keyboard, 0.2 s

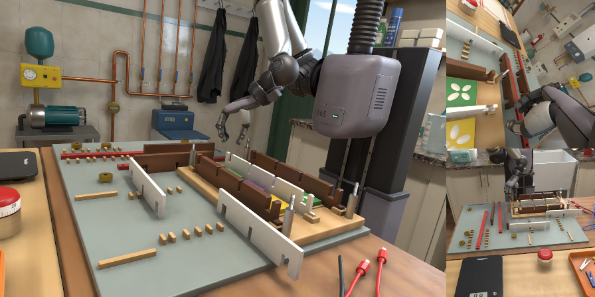R 40 161 723, 0 100 0, -96 0 28, 23, tips 13 22 105, 17 57 106, 4 57 105, -10 57 102. Base. Camera 261, 3 25 97, 99 -12 0

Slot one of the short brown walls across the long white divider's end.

> a37 w27 e14
